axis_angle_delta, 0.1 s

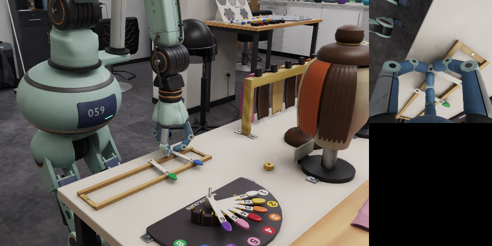R 368 5 10, 0 0 -100, 100 -6 0, 11, tips 0 -13 132, 13 6 133, -13 6 133. Base. Camera 995 -644 448, -62 70 -36, 75 67 1

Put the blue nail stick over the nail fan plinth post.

position: 0.0 0.0 0.7; gripper: 0.0; thumb: 0.0 0.2 -0.1; index: -0.6 -0.2 -0.4; middle: 0.6 -0.2 -0.4
